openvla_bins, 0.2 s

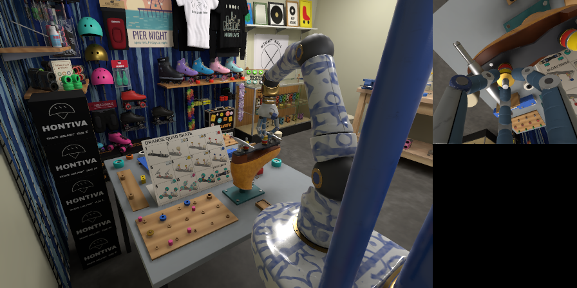R 226 -43 1048, -1 92 40, -89 -19 41, 21, tips 0 -17 147, 17 10 147, -16 10 147. Base. Camera 1424, 0 -92 -40

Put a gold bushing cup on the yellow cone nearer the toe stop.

128 128 128 128 128 128 12 128 125 130 131 130 130 124 131 130 128 128 128
